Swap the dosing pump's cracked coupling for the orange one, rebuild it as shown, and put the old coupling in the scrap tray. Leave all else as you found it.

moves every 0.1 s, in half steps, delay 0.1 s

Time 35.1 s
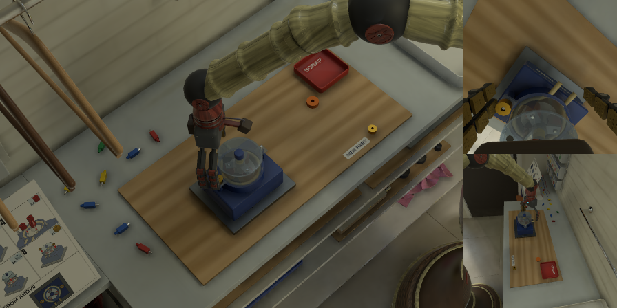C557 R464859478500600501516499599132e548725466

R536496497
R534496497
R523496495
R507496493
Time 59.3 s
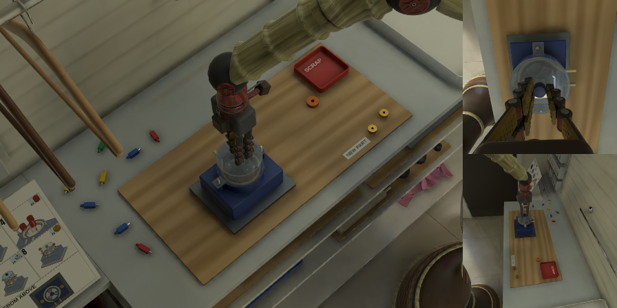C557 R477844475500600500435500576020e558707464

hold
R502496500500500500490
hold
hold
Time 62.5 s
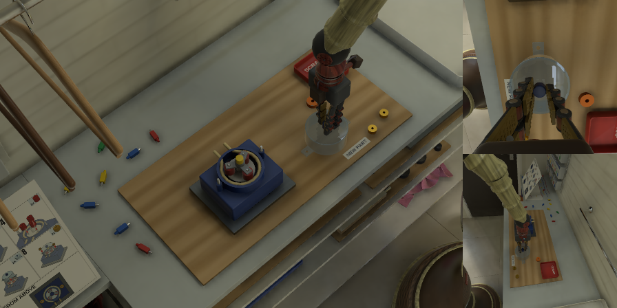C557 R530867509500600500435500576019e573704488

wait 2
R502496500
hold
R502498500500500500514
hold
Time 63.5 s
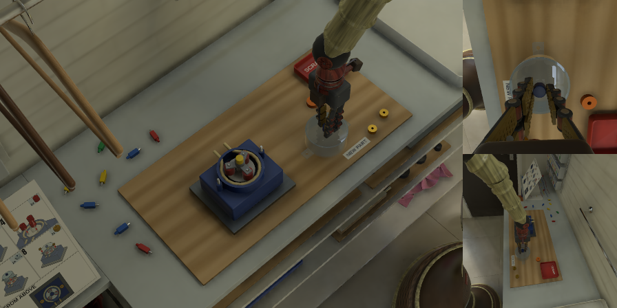C557 R530869509500600501435500576024e572706489

hold
hold
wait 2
R500470498500500500496
R493444493
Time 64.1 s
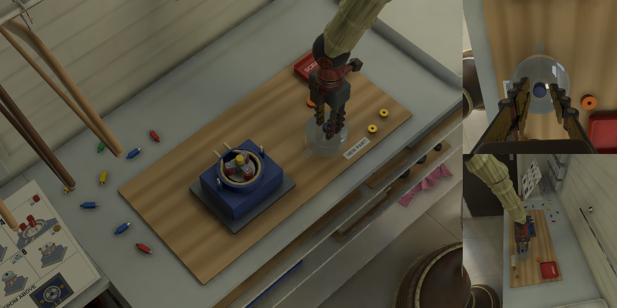C557 R530869509500600500435500576034e572706489

R469434480
R448442463
R428448454
R426454450
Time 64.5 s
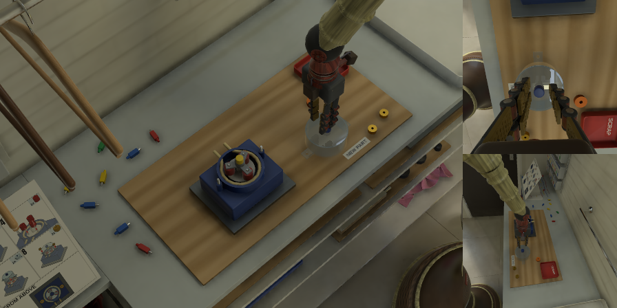C557 R524857505500600501435499576030e574699483

R426458450
R426460450
R424462451498500502500
R424468449
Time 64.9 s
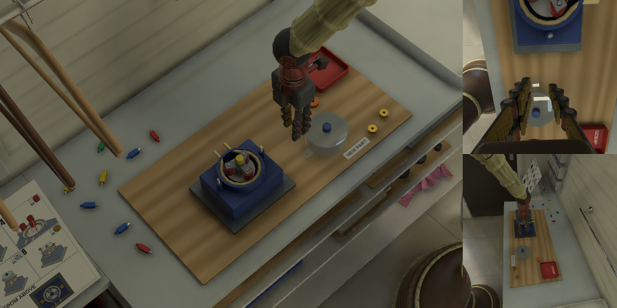C557 R507849494501600501435500576030e570698475

R422470449
R423474447
R424478449
R430486454
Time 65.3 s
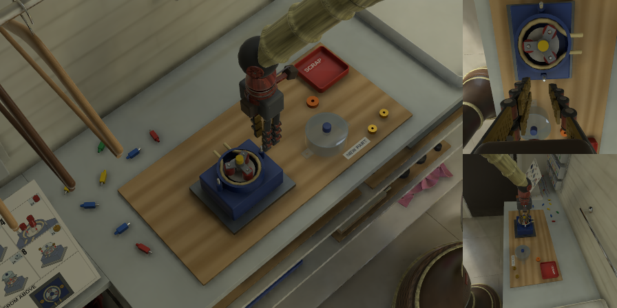C557 R490843483500600500435500576030e564701468

R448500465
R468510476
R486508490
R498500498
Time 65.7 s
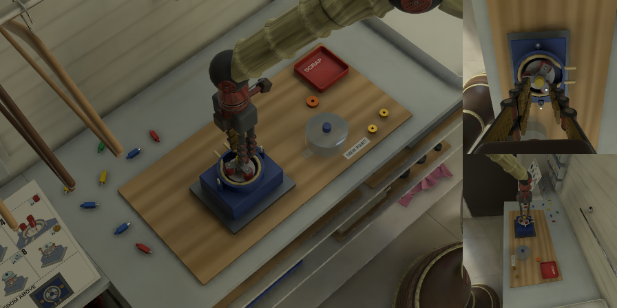C557 R478843475501600500434500576030e558707464

hold
hold
R504506499
R504518499
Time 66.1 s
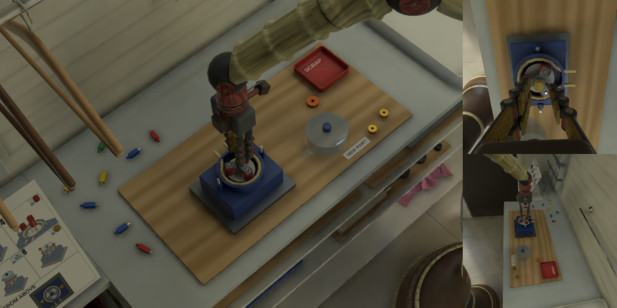C557 R477844475500600500434500576030e558707464

R504522499
R502518500
R502508500
hold
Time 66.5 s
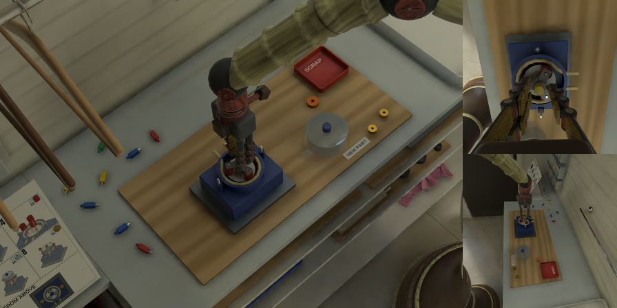C557 R477848475500600500434500576030e557710464

R504496499
hold
hold
hold
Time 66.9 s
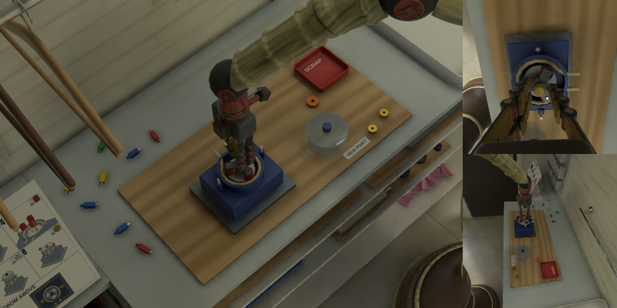C557 R477849475500600500434500576030e556710464

R502496502500500500479
hold
hold
hold
R504496499
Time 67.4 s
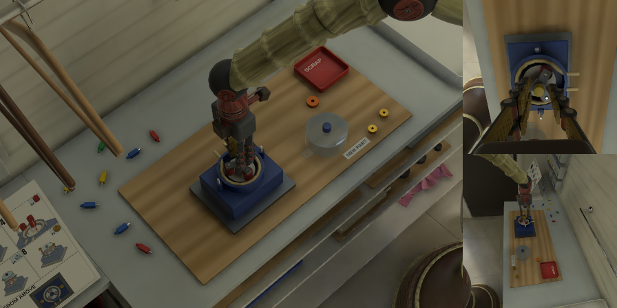C557 R477849475500600500434500576028e556710464

hold
hold
hold
hold
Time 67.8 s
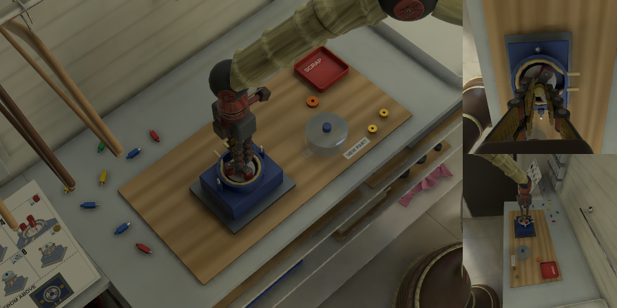C557 R477849475500600500435500576016e556710464

hold
hold
hold
R502478502
R502462498
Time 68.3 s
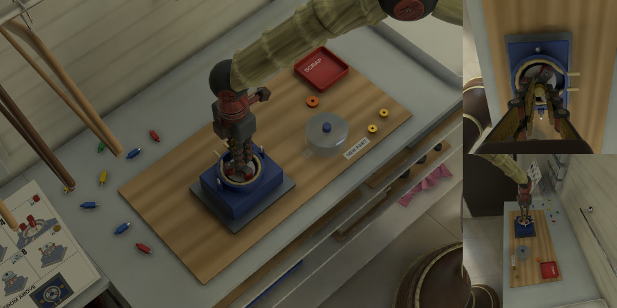C557 R477849475500600500435500576015e556710464

R491450483
R478458463
R461474439
R448492423
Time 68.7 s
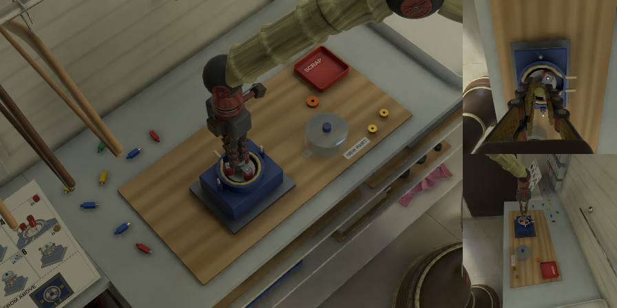C557 R474840470500600500434500576015e558707462

R445512417
R448530421
R455550430
R461566441
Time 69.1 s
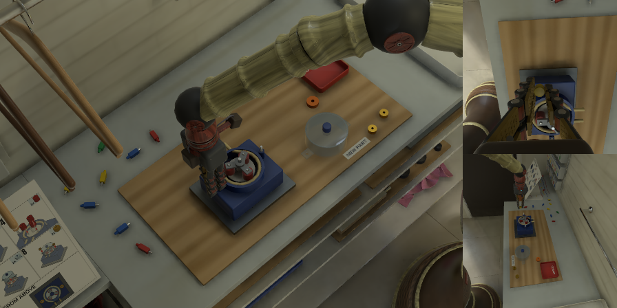C557 R461845452501600500434500576015e551716453

R473584453
R481594466
R489596479
R497590490
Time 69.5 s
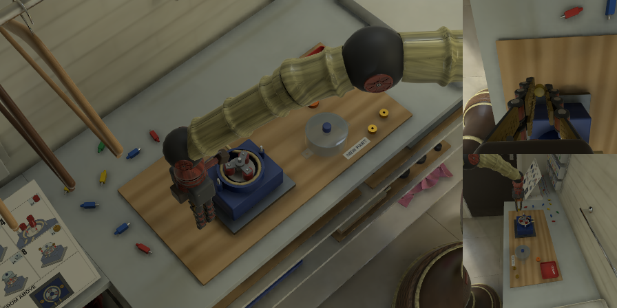C557 R455864443501600500434501575015e543734447

R502572498
R504552501
R502530502
R504518501
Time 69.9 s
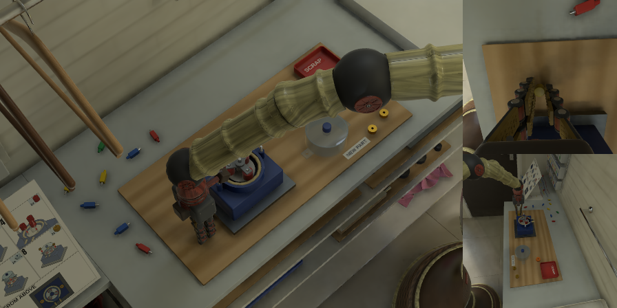C557 R454879442500600500434500575015e540747446

hold
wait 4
R504498501500500500514
hold
hold
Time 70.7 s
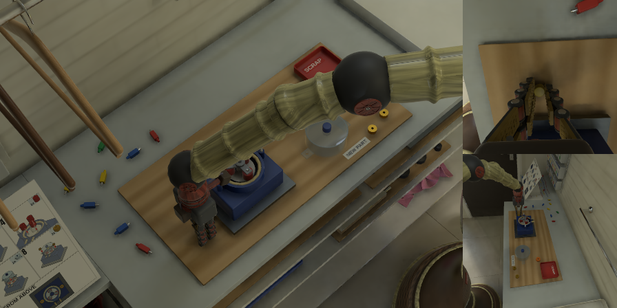C557 R454880442500600500434500575015e540749446

hold
hold
hold
hold
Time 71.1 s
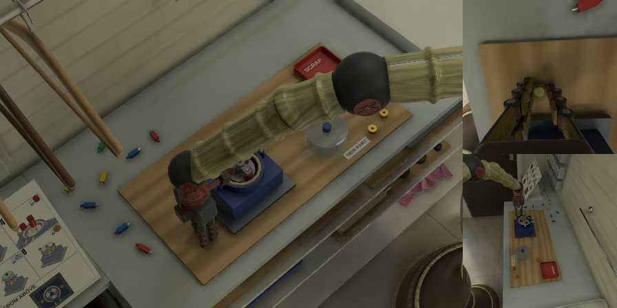C557 R454881442500600500434500576027e540749446

hold
hold
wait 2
R502466502500500500503
R502436502
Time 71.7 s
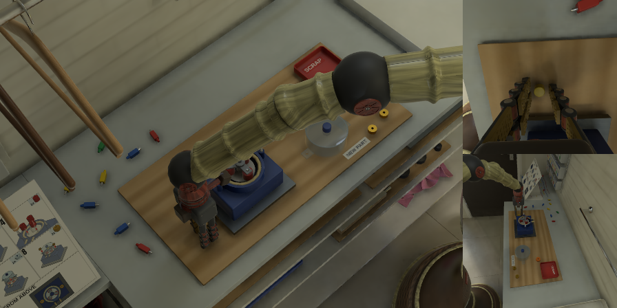C557 R455880442500600500434500576030e540749446

R505406505
R514398512
R517394522
R525400533
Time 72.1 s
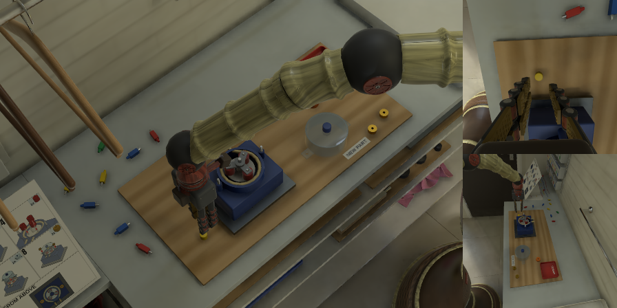C557 R456862444499600500434500576033e543735447

R535412547
R543424558
R551442571
R556458579
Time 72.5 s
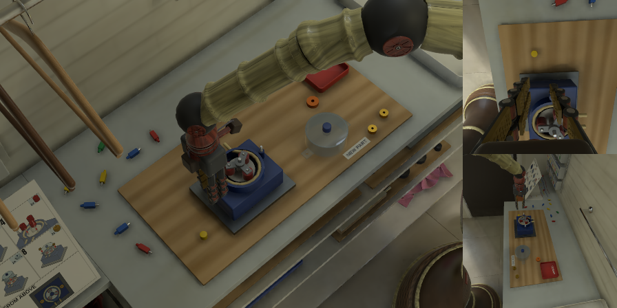C557 R463845454499600500434500575033e550718452

R560480580
R556494577
R545508560
R530510542
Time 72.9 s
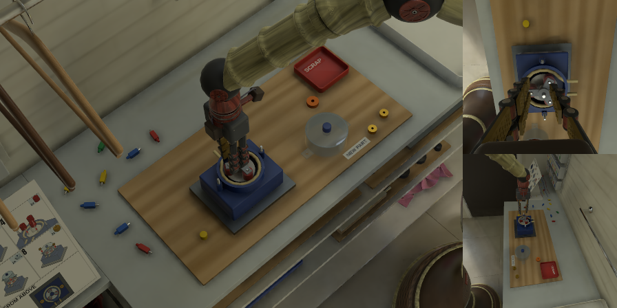C557 R475842471500600499434500576033e557708461

R517508520
Re488502502
hold
hold
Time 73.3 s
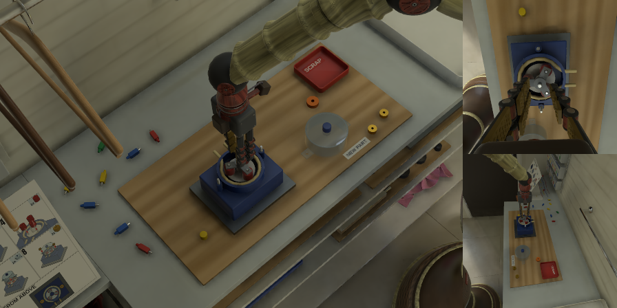C557 R477844475500600500434500575033e558707464

R504510501
R504524501
R504534501
R502530500
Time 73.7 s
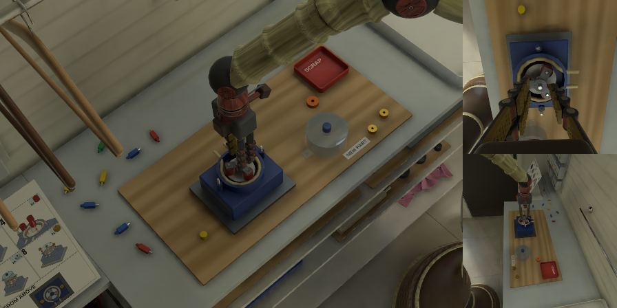C557 R477848475500600500434500576033e557709464

R504518499
hold
hold
hold
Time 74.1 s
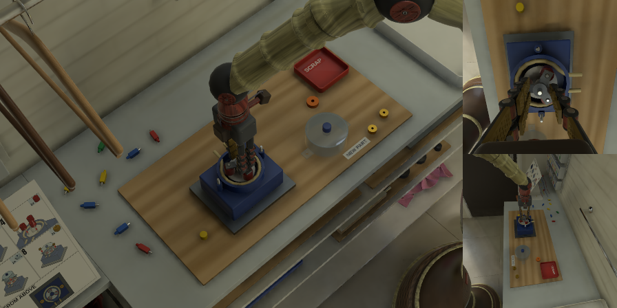C557 R477851475500600500434500576033e555711464

hold
hold
R502496500500500502482
hold
hold
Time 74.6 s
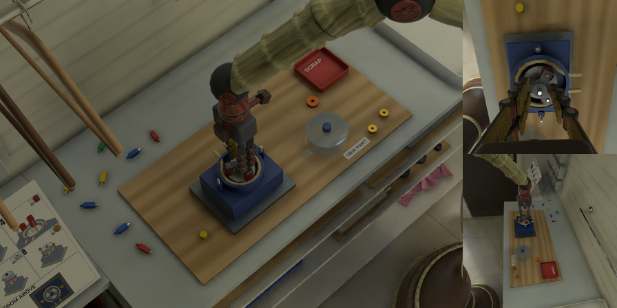C557 R477851475499600500434500576033e556711464

hold
hold
hold
hold
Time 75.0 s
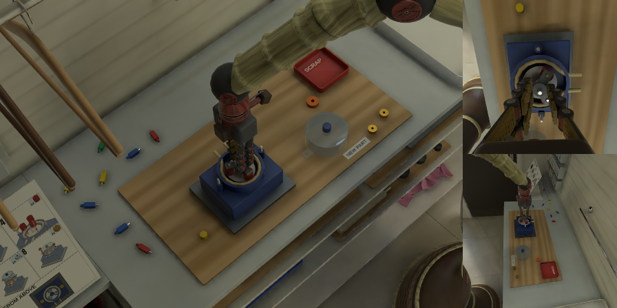C557 R477851475499600500434499576022e556711464

hold
hold
hold
R504496501500500500490
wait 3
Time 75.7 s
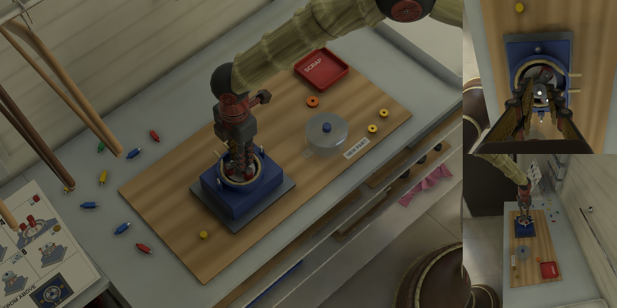C557 R477851475499600500434500576021e556711464

hold
hold
hold
R504480499
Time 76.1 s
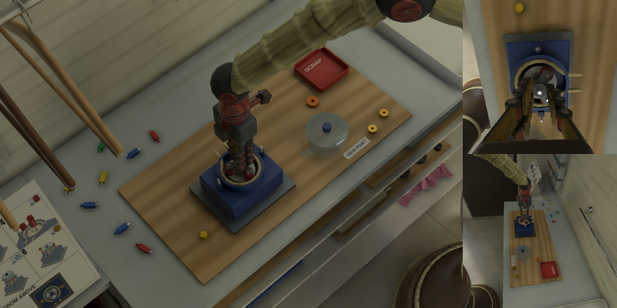C557 R477851475499600500434499576021e556711464

R504462499
R504452501
R509454505
R530460522
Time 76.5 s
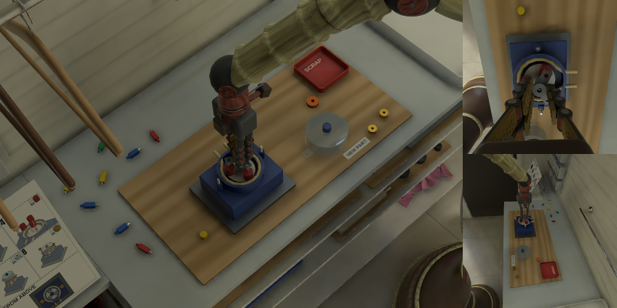C557 R478845475500600500434500576021e558707464

R549464543
R567470559
R579476567
R583482569
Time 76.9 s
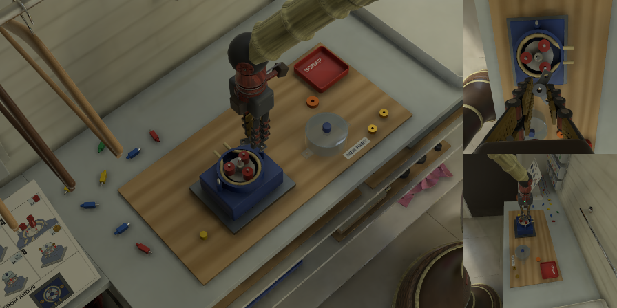C557 R489838485499600500434499575021e565699468

R583486569
R583492571
R583496571
R583502571
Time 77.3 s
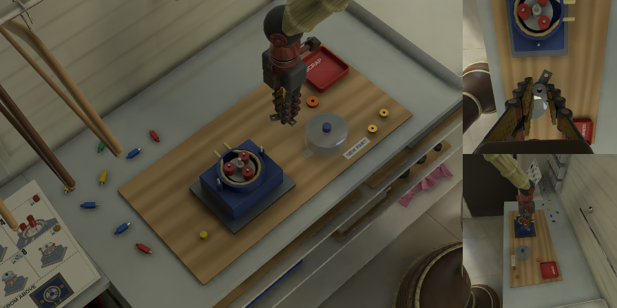C557 R506836500499600500434499576021e575692475

R583508571
R581514569
R581522567
R579530567
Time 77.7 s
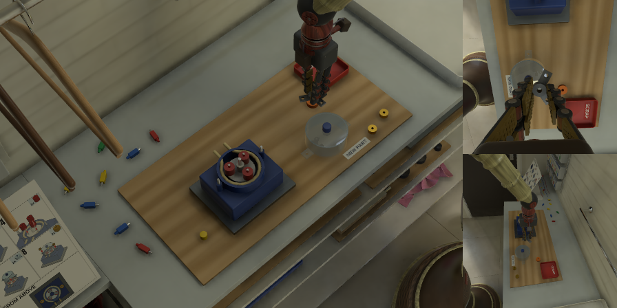C557 R523839514499600500434500576021e582689484

R576540564500500498500
R569552558
R563564553
R553578545
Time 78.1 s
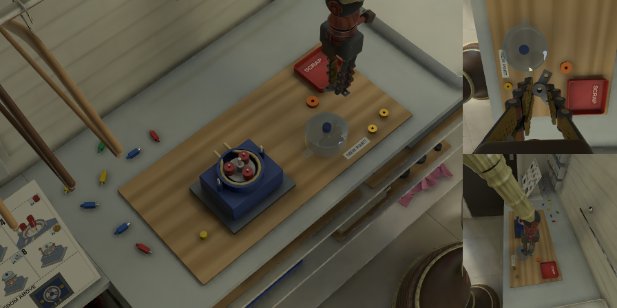C557 R538849528500600499434501576021e586692494

R544588536
R530592524
R518588512
R507572505
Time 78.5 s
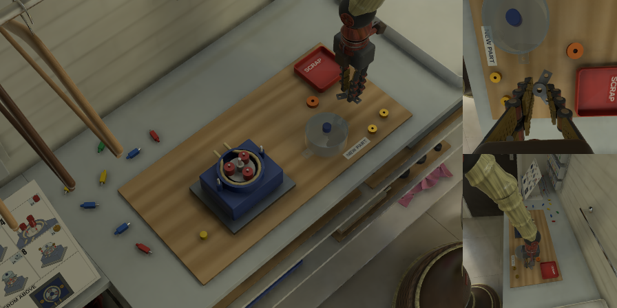C557 R546868535500600499435501576021e583704504

R504552499
R502530498
R502516498
hold
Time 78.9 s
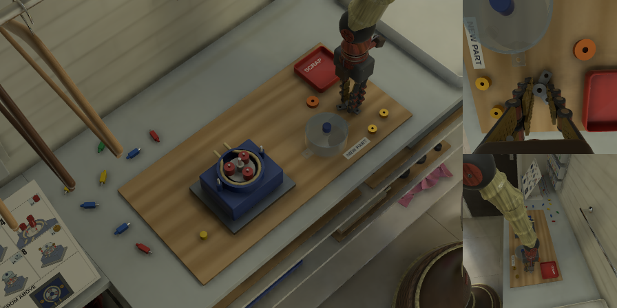C557 R547879535500600500434500576021e580713508

hold
hold
hold
R502498502500500502511
hold
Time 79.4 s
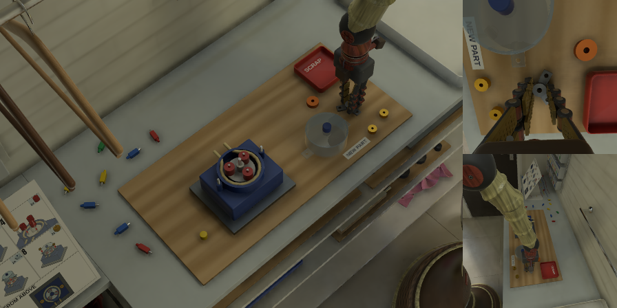C557 R547880535500600500434500576021e579714508

R502496500500500500500
hold
hold
hold
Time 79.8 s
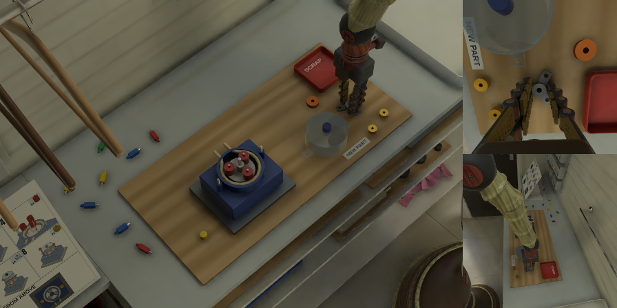C557 R547880535500600500434500576029e579714508

hold
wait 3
R502470500500502500503
R500440498500504500503
R493412493500508500503
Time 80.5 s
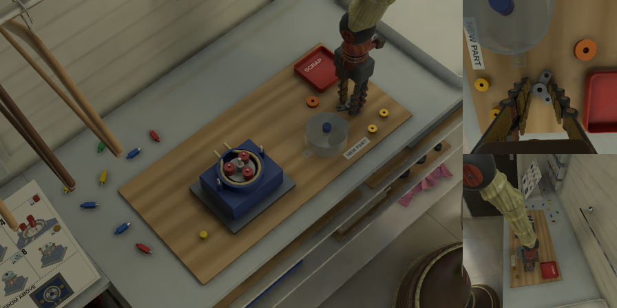C557 R547878535500600500435500576032e580713508

R485404484500512500503
R470404478500514500503
R461412467500514500500
R449422457498512498500
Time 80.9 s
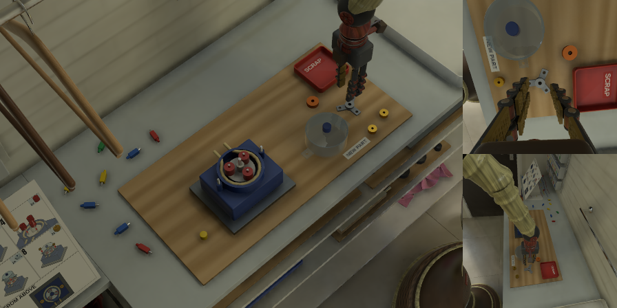C557 R543859532499600501441499581035e585699500

R440432452498512498500
R434444447498512500500
R431454442500514500500
R428464438500514500500
